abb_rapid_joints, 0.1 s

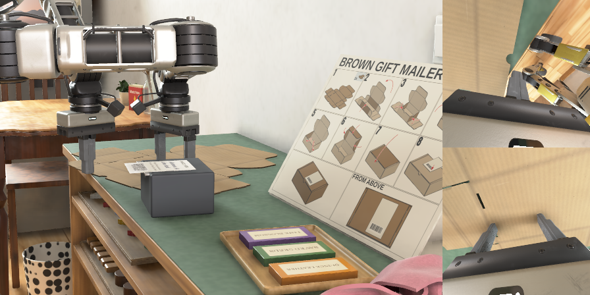R joints 92 37 -103 98 -90 78 -119, 453 -149 15, 0 0 -100, 0 100 0, 85. L joints 121 -11 -123 108 -64 48 9, 284 -69 20, 0 0 -100, -100 1 0, 0. Torso joints 321. Base. Camera -436 -1244 340, 67 71 -20, 73 -68 1
T_ROB_R: MoveAbsJ [92.4,37.0,-103.0,98.3,-89.9,78.2,-119.0], vmax, fine, tool0;
T_ROB_R: g_MoveTo 85.0;
T_ROB_L: MoveAbsJ [121.4,-11.1,-122.7,107.7,-64.3,47.7,9.0], vmax, fine, tool0;
T_ROB_L: g_MoveTo 0.0;
Set_torso [321.3];
Set_base [0.0,0.0,0.0];

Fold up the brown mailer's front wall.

T_ROB_R: MoveAbsJ [91.2,36.7,-103.7,97.6,-90.7,77.0,-119.1], vmax, fine, tool0;
T_ROB_L: MoveAbsJ [118.8,-10.4,-123.3,106.0,-66.1,48.5,8.3], vmax, fine, tool0;
Set_base [-0.1,0.0,0.0];
